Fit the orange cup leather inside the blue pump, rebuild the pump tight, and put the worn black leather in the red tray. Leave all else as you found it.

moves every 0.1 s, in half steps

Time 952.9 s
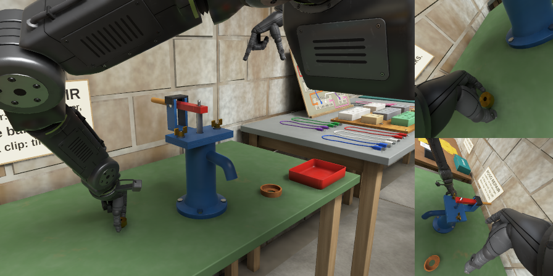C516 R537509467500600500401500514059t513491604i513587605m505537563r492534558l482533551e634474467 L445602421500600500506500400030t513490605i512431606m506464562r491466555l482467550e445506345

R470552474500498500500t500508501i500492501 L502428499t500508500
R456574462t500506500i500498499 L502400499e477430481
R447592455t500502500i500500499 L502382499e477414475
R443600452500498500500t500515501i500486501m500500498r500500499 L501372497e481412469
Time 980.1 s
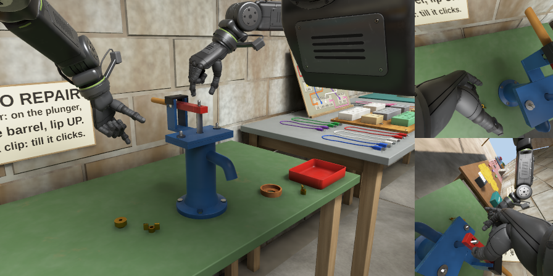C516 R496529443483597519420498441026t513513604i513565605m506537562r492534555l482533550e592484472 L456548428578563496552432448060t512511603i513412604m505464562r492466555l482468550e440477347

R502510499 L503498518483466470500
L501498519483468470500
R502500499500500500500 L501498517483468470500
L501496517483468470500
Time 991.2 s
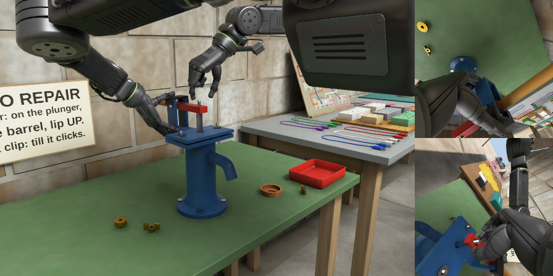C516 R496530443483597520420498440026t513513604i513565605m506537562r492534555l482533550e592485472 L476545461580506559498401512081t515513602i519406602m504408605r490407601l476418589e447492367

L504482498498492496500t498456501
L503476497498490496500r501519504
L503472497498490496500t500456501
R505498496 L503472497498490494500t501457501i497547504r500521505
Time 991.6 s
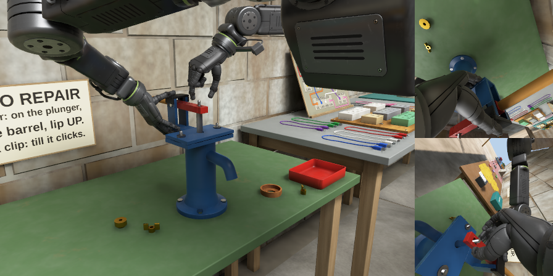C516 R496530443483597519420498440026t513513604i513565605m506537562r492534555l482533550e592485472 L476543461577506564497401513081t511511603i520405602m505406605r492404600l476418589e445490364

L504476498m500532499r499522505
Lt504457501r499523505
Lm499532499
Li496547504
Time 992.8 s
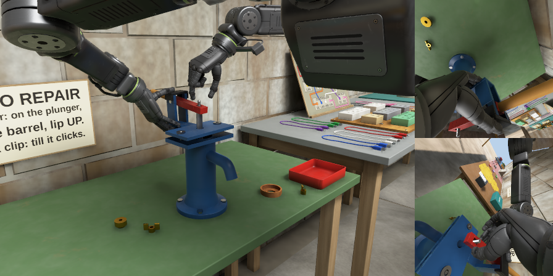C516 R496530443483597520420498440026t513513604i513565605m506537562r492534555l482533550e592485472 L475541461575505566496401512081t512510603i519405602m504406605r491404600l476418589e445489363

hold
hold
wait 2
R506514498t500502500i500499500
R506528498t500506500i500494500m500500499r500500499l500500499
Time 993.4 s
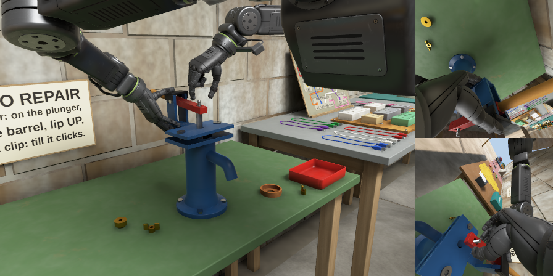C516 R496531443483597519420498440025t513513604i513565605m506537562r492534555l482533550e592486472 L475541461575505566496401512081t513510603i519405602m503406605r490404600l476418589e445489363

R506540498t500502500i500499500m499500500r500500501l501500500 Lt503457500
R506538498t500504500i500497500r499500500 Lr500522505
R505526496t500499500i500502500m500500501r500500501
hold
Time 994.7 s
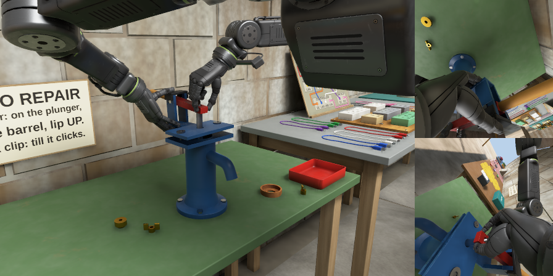C516 R496538443483597519420498440013t513521604i513556606m505537563r492534556l483533550e592490471 L475541461575505566496401513081t513510603i519405602m504406605r491404600l476418589e445489363

Rt500503500i500499500
Ri500496499m500500499r500500499
Rt500507498i501491497m500500498r500500498l500500498
Rt501511497i502488496m500500497r500500497
Rm500500497l500500498
Rt501511497i502488497m500500497r500500498l500500498
Rm500500497r500500498
Rr500500498l501500498
Rm500500497r500500498
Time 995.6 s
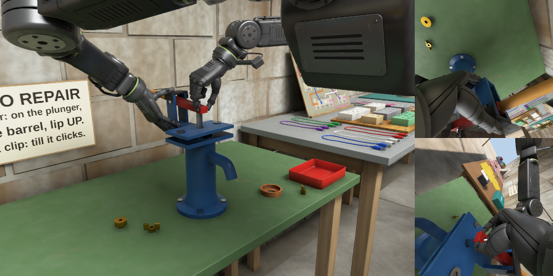C516 R496538443483597519420498440011t512523604i513555605m506537557r492534551l482533547e592490471 L475541461575505566496401513081t513510603i519405602m504406605r491404600l476418589e445489363

hold
Rm500500498r500500498l500500498
Rm500500498r500500498
R507496495
hold
Rt502511497m500501499r499501499l500501499
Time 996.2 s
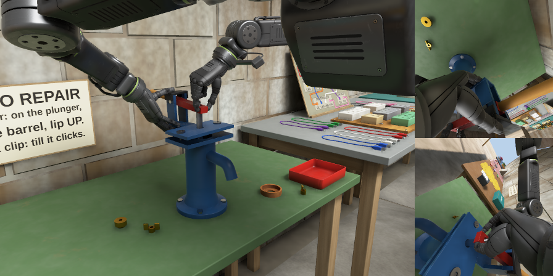C516 R496538443483597519420498440011t512523604i513555605m506537554r492534549l483533544e592490471 L475541461575505566496401513081t513510603i519405602m504406605r491404600l476418589e445489363

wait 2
R506498498
Rr500501499l500501500
R504494498
R504488498 L504488498
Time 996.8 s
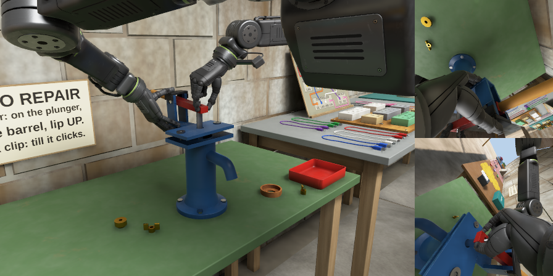C516 R496538443483597519420498440011t513523604i513555605m506538553r491535547l482535543e592490471 L475541461575505566496401513081t513510603i519405602m504406605r491404600l476418589e445489363

R504482498 L504486498497498499500
R504478498 L504482498
R504474498e499482503 L504480498
R506472498 L504480498497498499500
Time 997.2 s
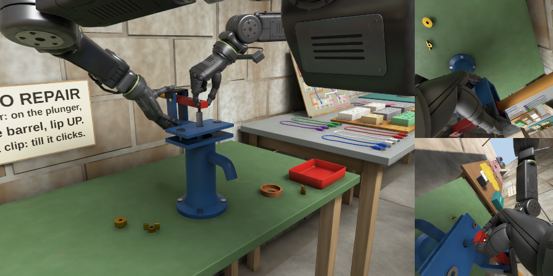C516 R496534443483597520420498440011t513523604i513555605m506538553r491535547l482535543e592488471 L475540461575506566497401512081t513510603i519405602m504406605r491404600l476418589e445488363

R505472496 L504476498
R505474496 L504474498
R504476498 L504468498
R504482498 L504464498
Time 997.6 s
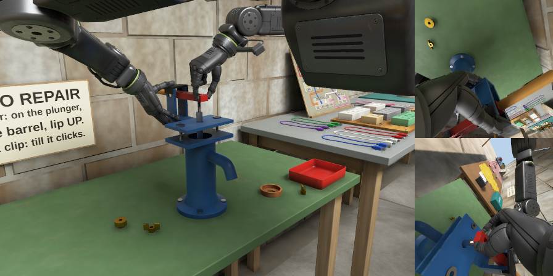C516 R496530443483597520420498440011t513523604i513555605m506538553r491535547l482535543e592485472 L475536461574507567498401512081t513510603i519405602m504406605r491404600l476418589e444486362

R504488498 L504460498r499522505
R502492499 L505456496
R500494500 L503454497
R499496503 L503454497
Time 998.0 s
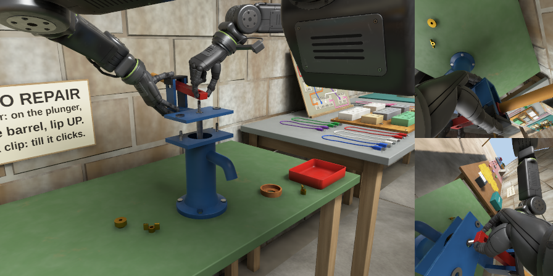C516 R496529443483597519420498440011t513523604i513555605m506538553r491535547l482535543e592484472 L475530461574507567498401512081t513510603i519405602m504406605r490404600l476418589e443483361

R499496503 L505456496
R498498505 L506458498
R497498503 L506462498e501482508
R497498503 L503468497
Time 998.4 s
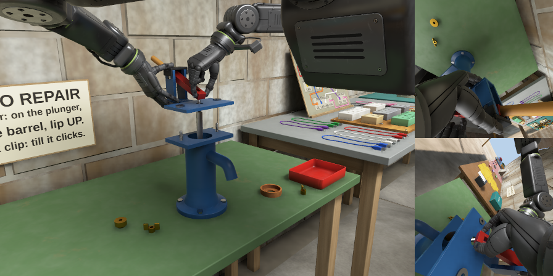C516 R495529444483597519420498440011t513523604i513555605m506538553r491535547l482535543e591484472 L475525461574507567498401512081t513510603i519405602m504406605r490404600l476418589e443480360

L503476497r500522505
R502498499t500509498i501490497r500501500
R504498498t500503499i500496499
Rt500499500i500501500r500499500
Ri500501500r500499500
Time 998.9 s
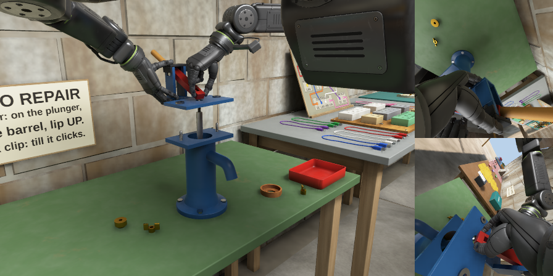C516 R494529445483597519420498440012t513522604i512555605m506538553r492536547l482535543e591484471 L475523461574507567498401512081t513510603i519405602m504406605r491404600l476418589e443478360

Rt500499500i500502500
Rt500498500i500502500
Rt501495500i501506500m500500501r500500501l500500501
Rt500492500i500508500m500499504r500499503
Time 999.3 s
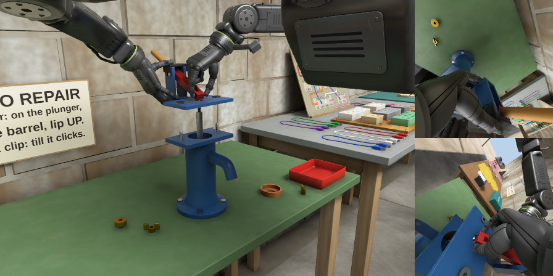C516 R494529445483597519420498440019t513518604i513560606m506538553r492535548l482535544e591484471 L475523461574507567498401512081t513510603i519405602m504406605r491404600l476418589e443478360

Rt500494500m500500505l500498504
Rm500500505r500499505l500499503
Rm500500505r500500504
Rr500500503l500500501
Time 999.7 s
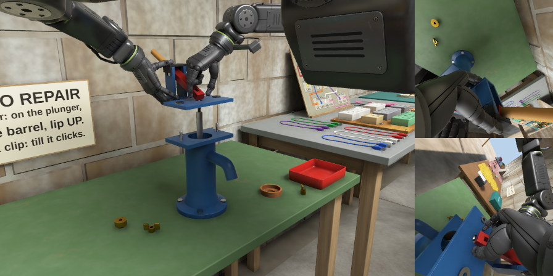C516 R494529445483597519420498440025t513514604i512565606m506537560r492534553l481534547e591484471 L475523461574507567498401512081t513510603i519405602m504406605r491404600l476418589e443478360

Rm499499503r500500502l500500501
Rr500500502l500500501
Rl501500501
Rl501499502
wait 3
R503494497
R505474496
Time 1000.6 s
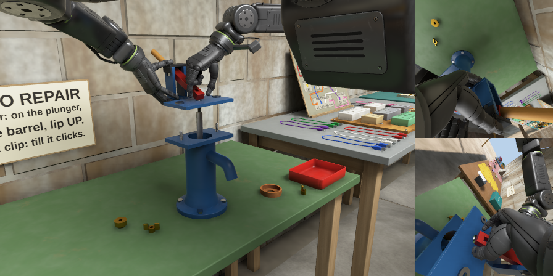C516 R494529445483597519420498440025t513513604i512565606m505536562r492534556l482533550e591484471 L475523461574507567498401512081t513510603i519405602m504406605r491404600l476418589e443478360

R506450498 L505488496
R512420502 L505472496
R523408510 L502454495
R553426528 L498442490496498495500
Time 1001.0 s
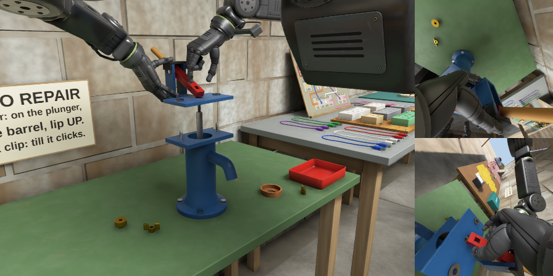C516 R495518446483597520420498440025t513513604i512565606m505536562r492534556l482533550e592479472 L475521461574507567498401512081t513510603i519405602m504406605r491404600l476418589e443477360

R582460546 L489444479496492495500
R598496559e602506506 L470460458498484494500
R597518562497502499500e600512500 L450482436498476496500
R569524547488510498500 L435496421498470496500
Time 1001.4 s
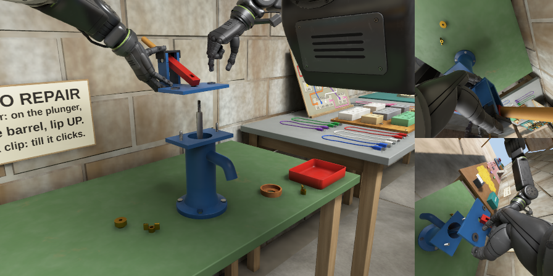C516 R509515455482597519420497440025t513513604i512565606m505536562r492534556l482533550e608479473 L470514456569507572497401512081t513510603i519405602m504406605r491404600l476418589e441474351

R537520528480520498500 L428502415498466496500e492494402
R512516513473528498500 L427502413498466494500
R503516507469532498500 L428502415498466494500
R500516504469532498500 L431502416498466494500
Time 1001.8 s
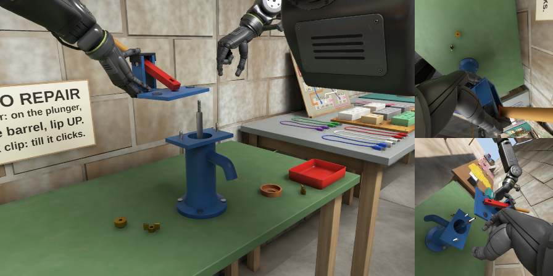C516 R513518458485599508412491453025t513513604i512565606m505536562r492534556l482533550e614481472 L457516442553506585495401511081t513510603i519405602m504406605r491404600l476418589e440474333

R500518504469532498500 L432502418498466494500
R497518503469532498500 L432502418498466494500
R496520502467532498500 L432502418498466496500
R494522500468532500500 L432502418498466496500
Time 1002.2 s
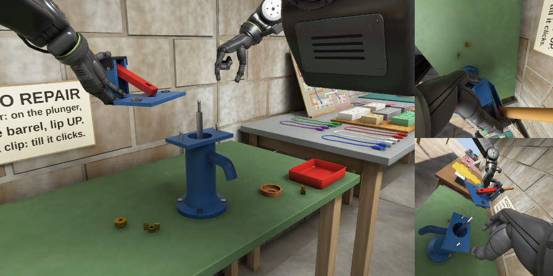C516 R512522459487599491405485473025t513513604i512565606m505536562r492534556l482533550e614484472 L443517428534506594492401510081t513510603i519405602m504406605r491404600l476418589e443476317

R492524501468532500500 L435502421498466496500
R490524502470532500500 L443502430500470494500
R489524500469532498500 L458500446500476494500
R489526500469532498500 L476496467
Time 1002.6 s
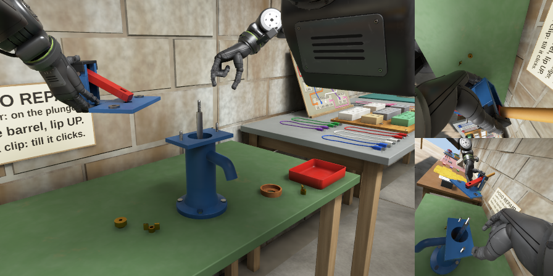C516 R510526458485596475402483494025t513513604i512565606m505536562r492534556l482533550e615488472 L432519416517507598491401508081t513510603i519405602m504406605r491404600l476418589e447478305

R489526500468532500500e495516498
R491526499468532500500 L502492495500498496500
R491524499468532500500 L506492500
R490526497469532498500
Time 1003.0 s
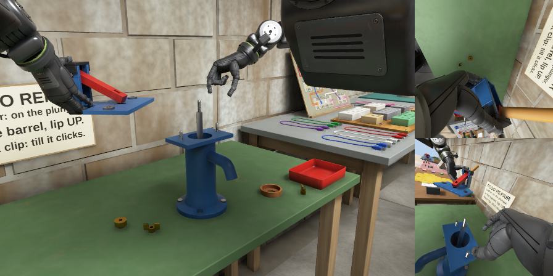C516 R507530458479590461403484516025t513513604i512565606m505536562r492534556l482533550e614491471 L430519415514507599490401508081t513510603i519405602m504406605r491404600l476418589e448478304

R490526497469532498500
R490524497470532500500
R490526497468532500500
R491526495468532500500
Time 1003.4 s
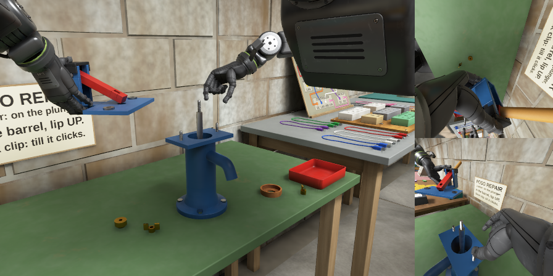C516 R504535458471581449408491537025t513513604i512565606m505536562r492534556l482533550e614494471 L430519415514507599491401508081t513510603i519405602m504406605r491404600l476418589e448478304

R491526493470530500500
R485530485474526500500
R479534476478522500500
R477536466487514499500e471520497
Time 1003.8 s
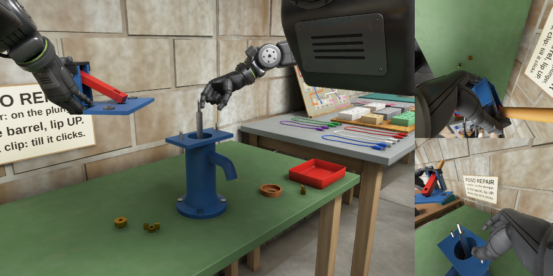C516 R501540456463572442415499552025t513513604i512565606m505536562r492534556l482533550e612498470 L430519415514507599491401508081t513510603i519405602m504406605r491404600l476418589e448478304

R479530465
R487520473
hold
hold
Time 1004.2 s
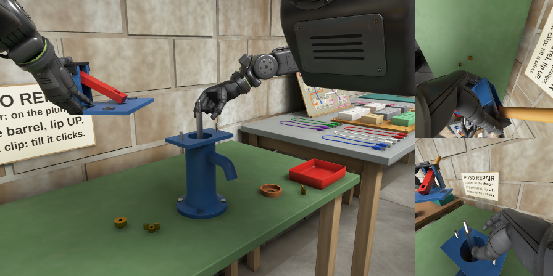C516 R497545451462571441416501555025t513513604i512565606m505536562r492534556l482533550e608500469 L430519415514507599490401508081t513510603i519405602m504406605r491404600l476418589e448478304

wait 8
R506498498
hold
hold
hold
hold
hold
R499498487t500501501i500498500
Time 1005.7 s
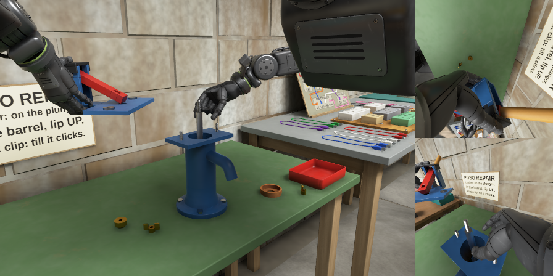C516 R497545451462571441416500555025t513513604i512565606m505536562r492534556l482533550e608501469 L430519415514507599491401508081t513510603i519405602m504406605r491404600l476418589e448478304

R493498477t500505501i500494500
R489496468t500505500
R490496470t500502500i500498500
R493498479t500511498i501489498m500500499r500500499
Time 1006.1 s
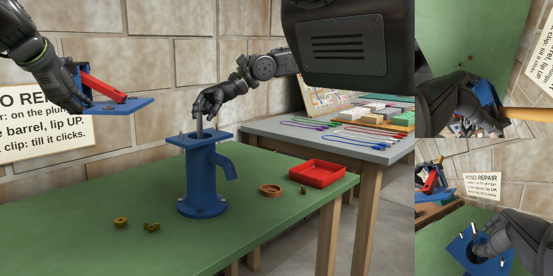C516 R495544447462571441416500555019t513518605i513561606m505536562r492534556l482533550e606502469 L430519415514507599491401508081t513510603i519405602m504406605r491404600l476418589e448478304

R499498487t500501500i500499500m501500500r500501500
Rm500500501r500501500
Rr500500501
hold
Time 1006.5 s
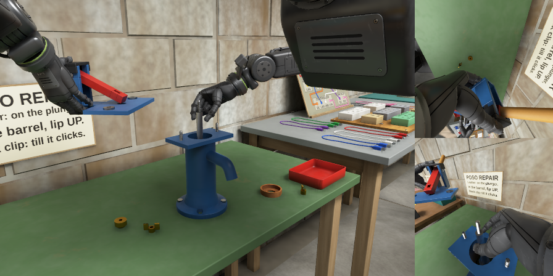C516 R495545446462571441416500555016t513519605i513559606m505536563r492534556l482533550e606503468 L430519415514507599491401508081t513510603i519405602m504406605r491404600l476418589e448478304

Rt500503500i500496500
Rt500506500i500494500
Ri500494500
Rt500505500i500494500r500500499
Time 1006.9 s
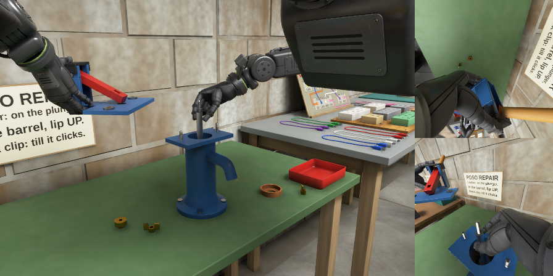C516 R495545446462571441416500555009t513524605i513554606m505536563r492534556l482533550e606503468 L430519415514507599491401508081t513510603i519405602m504406605r491404600l476418589e448478304

Rt500504500i501494500
Rt500504500i500498500
Rt500505500i500499499
Rt501513495i503483494m500500499r500500499
Rt503526488i506470486m500500497r500500498l500500498
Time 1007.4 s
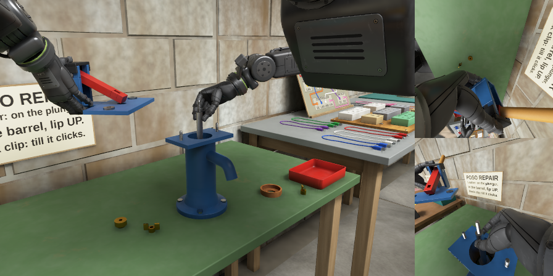C516 R495544446462571441416500555004t513528605i514552606m505536563r492534555l482533550e606503468 L430519415514507599491401508081t513510603i519405602m504406605r491404600l476418589e448478304

Rt505535479i508462476r500500497
Rm500500497l501500498
Rt505533482i508466479m500500497r500500498l501501498
Rt504525489i506472486r500500498
Rt502517494i504479492m500500497r500500498l500500498
Rt502516494i503480492r500500498l500500498
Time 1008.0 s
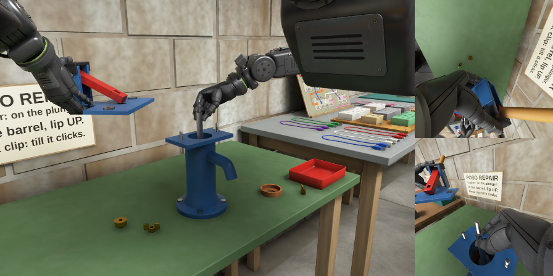C516 R494544446461571441416500555003t513528604i513551606m505537557r492534551l483533546e606503468 L430519415514507599491401508081t513510603i519405602m504406605r491404600l476418589e448478304

Ri504480492m500500497r500500498
Rt502517493r500500498l500500498
Rt503521491i499476488m501500498r500501498l500501499
Rt505523491i505475488m500501498l500501499
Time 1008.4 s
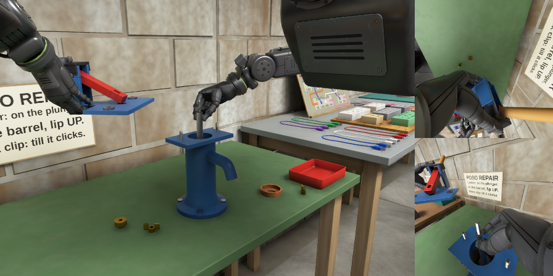C516 R494544446462571441416500555003t511528604i513550606m505537554r492534548l482533544e606503468 L430519415514507599491401508081t513510603i519405602m504406605r491404600l476418589e448478304

Rt506526488i506472485
Rt505524489i505474487m500501499 Lr499522505
Rt502512497i502488496
Rt500499500i500501500m500499501
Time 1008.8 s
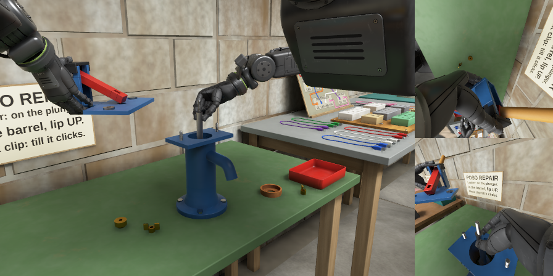C516 R494544446461571441416500555004t512528604i513550606m505538553r492535548l482534543e606503468 L430519415514507599491401508081t513510603i519405602m504406605r491404600l476418589e448478304

Rt500499500i500501500m500499501
Rt500498500i500501500
Rt500497500i500501500
Rt500496500i500502499
Rt500491500i499509499m500499503r500500502l500499501
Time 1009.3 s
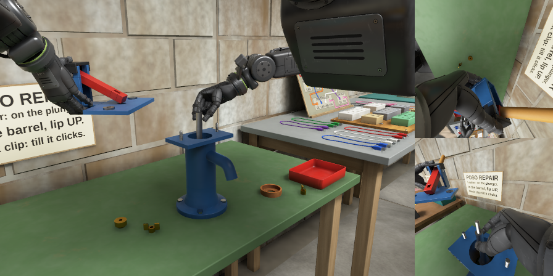C516 R495545446462571441416500555009t512524604i513554606m505537554r492535548l482534543e606503468 L430519415514507599491401508081t513510603i519405602m504406605r491404600l476418589e448478304

Rt501493500i499510498m500500506r500499505l500499504
Ri500506499m500499506l500499504
Rt501498500i500501500m500500505
Rr500500502
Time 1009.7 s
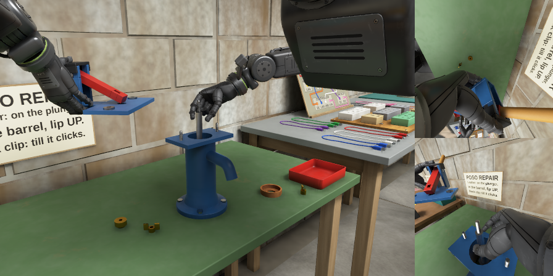C516 R495545446462571441416500555019t512518604i513562605m505536561r492534553l482533547e606503468 L430519415514507599491401508081t513510603i519405602m504406605r491404600l476418589e448478304

Rm500501502l500500501
Rr500500502l500500501
Rl500500501
Rl501500502
hold
Rl500500501
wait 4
R503498497t500503500i500497500
R502498495t501515497i502485497m500500498r499500499l500500499
